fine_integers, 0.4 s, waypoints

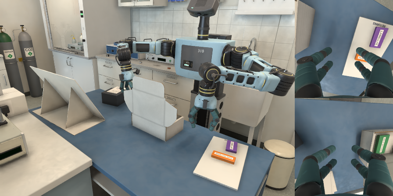R 448 -196 999, 0 21 -98, 0 98 21, 34, tips 19 -26 131, 19 25 131, -19 25 131, -19 -25 131. L 473 259 992, 0 0 -100, -39 92 0, 52, tips 19 34 131, 19 -34 131, -19 -35 131, -19 35 131. Base. Camera 1176 582 1407, -69 -62 -38, -67 74 1
44826,-19595,99864,-30,-31215,-3260,3438,1851,-2559,13136,1857,2499,13131,-1857,2525,13099,-1857,-2516,13134,47344,25855,99154,-6282,30762,-37,5235,1881,3447,13055,1857,-3408,13075,-1857,-3461,13100,-1857,3471,13088,0,0,0

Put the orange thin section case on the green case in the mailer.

44839,-19614,99859,-31,-31219,-3252,3446,1851,-2517,13167,1857,2537,13138,-1857,2588,13133,-1857,-2553,13141,48370,31845,99385,-16946,26462,34,5311,1881,3476,13056,1857,-3467,13077,-1857,-3526,13102,-1857,3533,13090,-1,7,4
